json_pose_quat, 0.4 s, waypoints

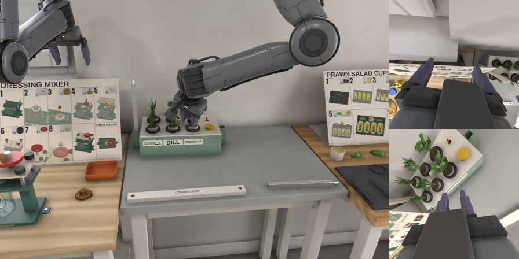R 203 -145 174, 55 3 -84, -43 -85 -31, 30. L 356 270 332, 34 0 -94, 0 -100 0, 94. Base. Camera -758 -154 617, 89 -1 -45, 0 -100 1
{"right": {"position": [0.203, -0.145, 0.174], "rotation": [0.091, -0.922, 0.261, -0.272], "gripper": 0.030}, "left": {"position": [0.356, 0.270, 0.332], "rotation": [0.001, 0.985, -0.002, 0.173], "gripper": 0.094}, "base": [0.000, 0.000, 0.000]}

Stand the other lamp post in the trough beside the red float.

{"right": {"position": [0.161, -0.253, 0.136], "rotation": [0.128, -0.891, 0.421, -0.113], "gripper": 0.033}}
